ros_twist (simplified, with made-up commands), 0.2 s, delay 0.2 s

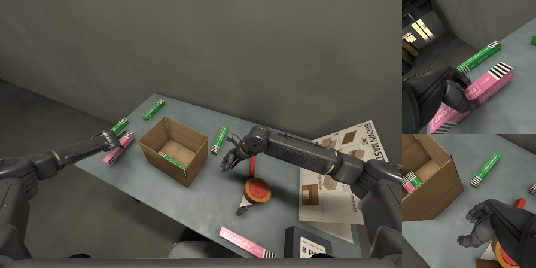R 416 -91 149, -50 53 -68, 75 -12 -65, 40, tips 13 13 105, 18 65 105, 4 65 105, -10 66 102, -23 68 91. L 592 435 57, 22 -9 -97, -47 -88 -2, 28, tips 14 -17 104, 18 -58 105, 4 -57 106, -11 -55 102, -23 -73 92. Base. Head 0 50. Camera 132 1 704, 64 0 -77, 0 -100 0

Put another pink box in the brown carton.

right_twist: {linear: {x: 0.000, y: 0.000, z: 0.000}, angular: {x: 0.00, y: 0.00, z: 0.00}}
right_gripper: {position: 0.039}
right_thumb: {thumb_x: 0.000, thumb_y: 0.000, thumb_z: 0.000}
right_index: {index_x: 0.000, index_y: 0.000, index_z: 0.000}
right_middle: {middle_x: 0.000, middle_y: 0.000, middle_z: 0.000}
right_ring: {ring_x: 0.000, ring_y: 0.000, ring_z: 0.000}
right_little: {little_x: 0.000, little_y: 0.000, little_z: 0.000}
left_twist: {linear: {x: -0.004, y: -0.007, z: 0.277}, angular: {x: -0.03, y: 0.03, z: -0.22}}
left_gripper: {position: 0.013}
left_thumb: {thumb_x: 0.000, thumb_y: 0.000, thumb_z: 0.000}
left_index: {index_x: 0.000, index_y: 0.000, index_z: 0.000}
left_middle: {middle_x: 0.000, middle_y: 0.000, middle_z: 0.000}
left_ring: {ring_x: 0.000, ring_y: 0.000, ring_z: 0.000}
left_little: {little_x: 0.000, little_y: 0.000, little_z: 0.000}
cmd_vel: {linear: {x: 0.000, y: 0.000}, angular: {z: 0.00}}
head: {pan: 0.00, tilt: 0.00}
